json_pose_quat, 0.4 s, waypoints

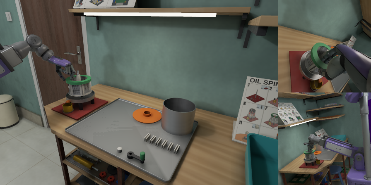R 634 -39 184, 7 -7 -99, 74 -66 10, 22, tips 15 28 122, 24 65 123, 7 65 123, -8 29 65, -17 31 57. Base. Camera 138 -869 484, 76 52 -39, 58 -81 3
{"arm": {"position": [0.634, -0.039, 0.184], "rotation": [0.047, 0.912, 0.407, 0.018], "gripper": 0.022, "thumb": [0.015, 0.028, 0.122], "index": [0.024, 0.065, 0.123], "middle": [0.007, 0.065, 0.123], "ring": [-0.008, 0.029, 0.065], "little": [-0.017, 0.031, 0.057]}, "base": [0.000, 0.000, 0.000]}

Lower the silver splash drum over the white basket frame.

{"arm": {"position": [0.636, -0.062, 0.241], "rotation": [0.054, 0.911, 0.407, 0.022], "gripper": 0.028, "thumb": [0.015, 0.025, 0.122], "index": [0.024, 0.068, 0.123], "middle": [0.007, 0.069, 0.123], "ring": [-0.009, 0.030, 0.071], "little": [-0.018, 0.032, 0.063]}}
